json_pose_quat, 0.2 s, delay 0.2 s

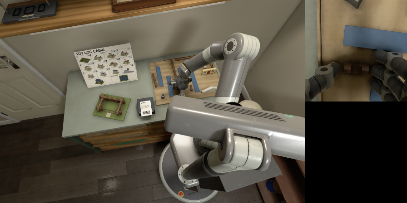R 504 -22 37, 1 10 -99, 99 -11 0, 55, tips 0 -40 177, 30 38 178, 0 38 178, -30 38 178. Base. Camera -70 266 1137, 45 -6 -89, -27 -96 -7
{"arm": {"position": [0.504, -0.022, 0.037], "rotation": [0.035, -0.743, -0.667, -0.040], "gripper": 0.055, "thumb": [0.000, -0.040, 0.177], "index": [0.030, 0.038, 0.178], "middle": [0.000, 0.038, 0.178], "ring": [-0.030, 0.038, 0.178]}, "base": [0.000, 0.000, 0.000]}

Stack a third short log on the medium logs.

{"arm": {"position": [0.504, -0.021, 0.036], "rotation": [0.034, -0.743, -0.667, -0.040], "gripper": 0.044, "thumb": [0.000, -0.035, 0.177], "index": [0.030, 0.033, 0.178], "middle": [0.000, 0.033, 0.178], "ring": [-0.030, 0.032, 0.178]}}
